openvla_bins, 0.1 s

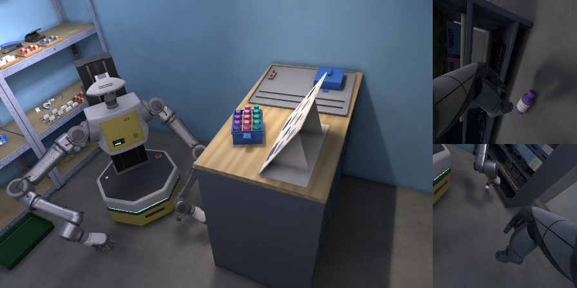R -578 548 1620, 10 78 62, 98 -18 7, 31, tips 13 18 134, 16 83 135, 7 47 80, -11 44 71. L -43 481 1956, 47 29 83, -76 -35 55, 16, tips 15 -28 134, 17 -74 136, 7 -47 80, -11 -44 71. Base. Camera 1700, -11 -78 -62

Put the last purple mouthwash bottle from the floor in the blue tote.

128 128 128 128 128 128 76 128 128 128 128 128 128 128 128 128 128 128 128 131 137 136 130 128 127 39 128 128 128 128 128 128 128 128 128 128 128 128 128 128 128
